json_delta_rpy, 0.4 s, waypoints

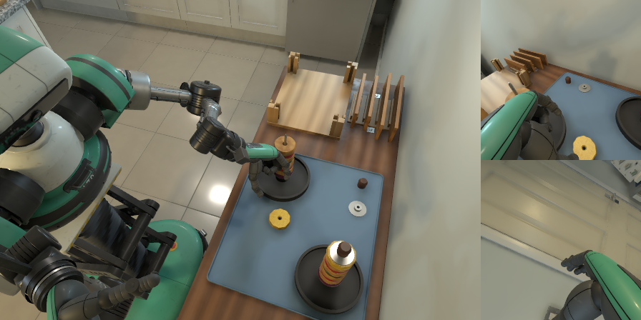R 505 -250 460, 93 32 17, 34 -93 -11, 96, tips 15 -12 123, 21 106 124, 4 106 125, -13 107 122, -28 104 102. L 536 160 147, 36 -26 -90, -58 -81 1, 44, tips 15 -6 124, 16 -88 125, 6 -44 74, -10 -40 66, -21 -40 59. Base. Camera 641 -253 855, -24 53 -82, 94 34 -6

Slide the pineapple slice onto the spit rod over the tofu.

{"right": {"position": {"x": 0.0, "y": 0.1, "z": 0.1}}, "left": {"position": {"x": 26.5, "y": -24.0, "z": -85.5}, "rotation": {"roll": 1.5, "pitch": 0.9, "yaw": 5.0}, "thumb": {"thumb_x": 0.0, "thumb_y": -0.1, "thumb_z": 0.0}, "index": {"index_x": 0.0, "index_y": -0.2, "index_z": 0.0}, "middle": {"middle_x": 0.0, "middle_y": -0.2, "middle_z": -0.1}, "ring": {"ring_x": 0.0, "ring_y": 0.0, "ring_z": 0.6}, "little": {"little_x": -0.1, "little_y": 0.1, "little_z": 0.6}}, "base": {"forward": 0.1, "left": 0.0, "turn_left": 0.0}}
